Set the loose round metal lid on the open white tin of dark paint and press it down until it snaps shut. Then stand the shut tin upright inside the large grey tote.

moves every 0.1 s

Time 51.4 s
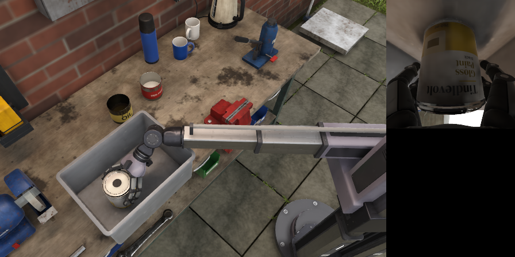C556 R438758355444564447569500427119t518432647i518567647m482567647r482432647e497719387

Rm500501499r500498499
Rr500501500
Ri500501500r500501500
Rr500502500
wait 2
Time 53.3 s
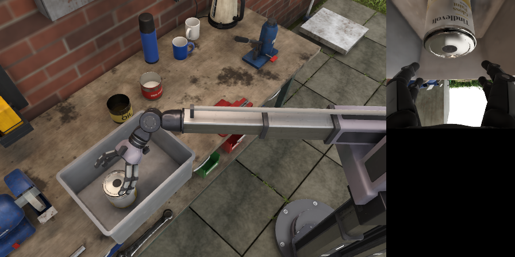C556 R438733355443563447569500427121t518432646i518568646m482567646r482432647e498694387

R500475500e500478500
R500478500e499478499
R500484500e499481498
R500492500e499490499
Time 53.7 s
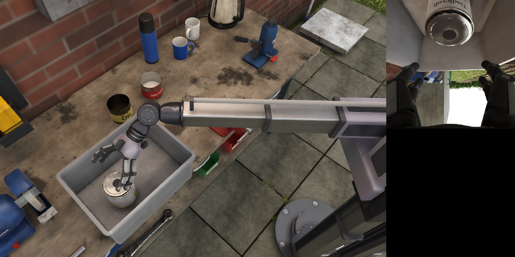C556 R438724355444564447569500427121t518432646i518568646m482567646r482432647e497685387

hold
hold
hold
hold
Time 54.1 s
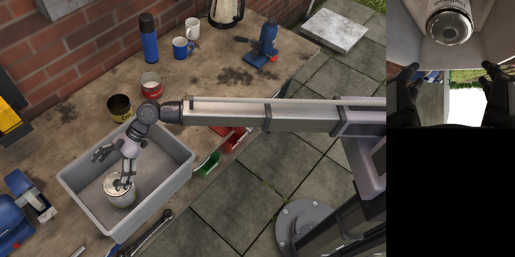C556 R438724355444564447569500427121t518432646i518568646m482567646r482432647e497684387

hold
hold
hold
hold
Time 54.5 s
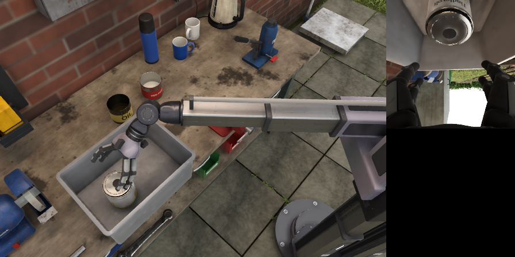C556 R438724355444564447569500427121t518432646i518568646m482567646r482432647e497684387

hold
hold
hold
hold
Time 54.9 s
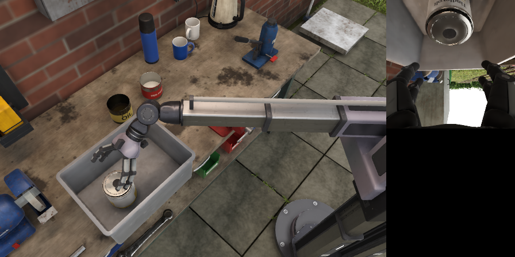C556 R438724355444564447569500427121t518432646i518568646m482567646r482432647e497684387

done
